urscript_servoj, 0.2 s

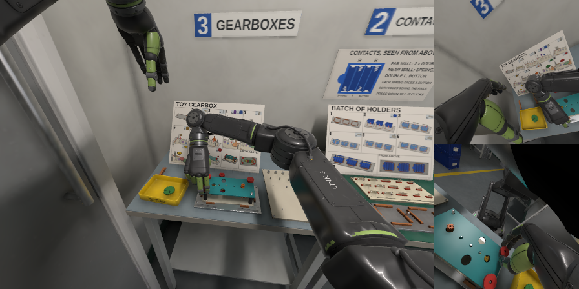R joints 97 28 -94 65 130 -110 -111, 472 -166 62, -2 -2 -100, -91 42 1, 16, tips 15 32 124, 24 63 125, 6 63 125, -10 43 56, -22 42 51. L joints 132 -10 -82 32 96 -92 27, 523 -82 390, -1 0 -100, -94 34 1, 96, tips 15 12 123, 21 -106 124, 4 -106 125, -13 -107 121, -28 -104 102. Torso joints 258. Base. Camera 105 -40 445, 79 -37 -50, -42 -91 0
servoj([1.6970, 0.4879, -1.6368, 1.1296, 2.2649, -1.9167, -1.9374]) # right
rq_move(212) # right
set_thumb([0.015, 0.032, 0.124]) # right
set_index([0.024, 0.063, 0.125]) # right
set_middle([0.006, 0.063, 0.125]) # right
set_ring([-0.010, 0.043, 0.056]) # right
set_little([-0.022, 0.042, 0.051]) # right
servoj([2.3015, -0.1693, -1.4238, 0.5529, 1.6802, -1.6002, 0.4678]) # left
rq_move(0) # left
set_thumb([0.015, 0.012, 0.123]) # left
set_index([0.021, -0.106, 0.124]) # left
set_middle([0.004, -0.106, 0.125]) # left
set_ring([-0.013, -0.107, 0.121]) # left
set_little([-0.028, -0.104, 0.102]) # left
set_torso([0.258])
set_base([0.000, 0.000, 0.0000])

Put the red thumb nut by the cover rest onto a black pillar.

servoj([1.6965, 0.6210, -1.6252, 1.2622, 2.3065, -1.6900, -1.6073]) # right
rq_move(250) # right
set_thumb([0.017, 0.049, 0.118]) # right
set_index([0.022, 0.052, 0.122]) # right
set_middle([0.006, 0.053, 0.121]) # right
set_little([-0.022, 0.042, 0.050]) # right
servoj([2.2999, -0.1665, -1.4243, 0.5613, 1.6797, -1.5986, 0.4727]) # left
set_ring([-0.013, -0.106, 0.121]) # left
set_little([-0.028, -0.103, 0.103]) # left
set_torso([0.259])
set_base([0.000, 0.000, -0.0003])
